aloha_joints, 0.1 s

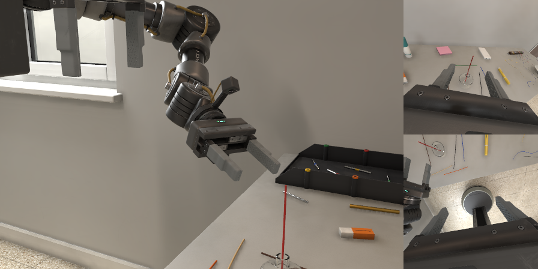R joints 135 -6 -124 101 -43 37 -161, 457 14 345, 0 0 -100, 0 -100 0, 110. L joints 68 51 -114 114 28 -32 72, 593 192 170, 82 -47 -33, -48 -87 7, 70. Torso joints 755. Camera 798 -394 388, -44 86 -26, 89 45 0
[1.192, 0.896, -1.984, 1.989, 0.483, -0.559, 1.261, 0.64, 2.358, -0.110, -2.162, 1.767, -0.748, 0.645, -2.802, 1.00, 0.755]

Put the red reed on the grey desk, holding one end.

[1.154, 0.866, -1.975, 1.936, 0.554, -0.505, 1.203, 0.64, 2.358, -0.110, -2.162, 1.767, -0.748, 0.645, -2.801, 1.00, 0.755]
